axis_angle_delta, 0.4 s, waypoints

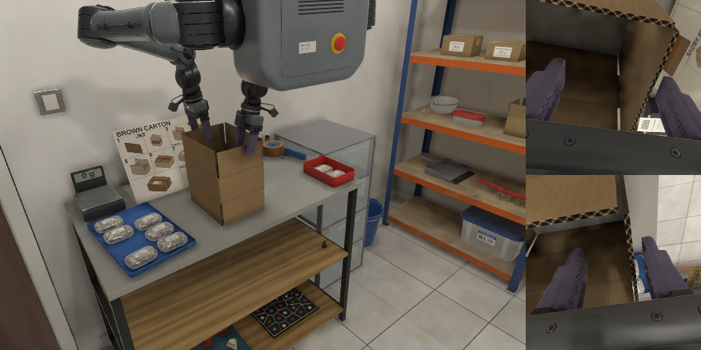R 225 47 258, 1 24 -97, -100 -7 -3, 57. L 424 116 276, 1 -13 -99, 100 6 0, 94. Base. Camera -770 594 714, 76 -47 -44, -54 -84 -3

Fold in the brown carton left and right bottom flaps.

right position: 3.4 -0.1 -0.8; rotation: 0.13 -0.99 -0.01 18.0
left position: -5.4 -0.1 -0.6; rotation: -0.97 0.23 0.00 0.7
base: 0.0 0.0 0.0
